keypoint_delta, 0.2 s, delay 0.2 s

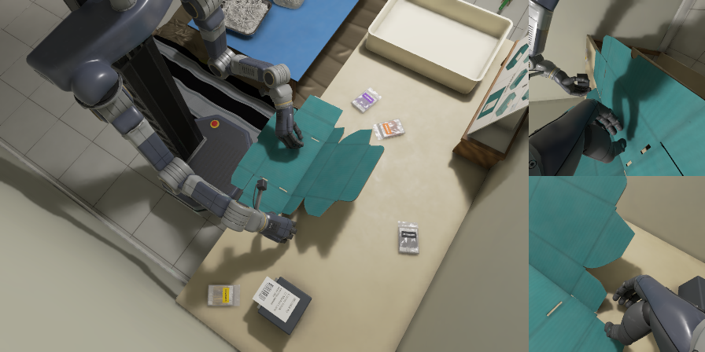R -30 1156 295, 0 95 33, 92 13 -38, 40, tips 15 20 124, 21 74 125, 4 75 126, -13 75 122, -27 77 109. L 35 1173 586, 62 74 -25, 47 -9 88, 13, tips 15 -32 124, 21 -61 125, 4 -61 125, -13 -62 122, -28 -64 110. Base. Camera 1194, -7 93 36, 100 7 0

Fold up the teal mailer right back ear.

R492480557509510480508503476t500500500i500500500m500500500l499499500 L501513498503502515491505494t500500500i504476503r500500500l500500500 B500500500
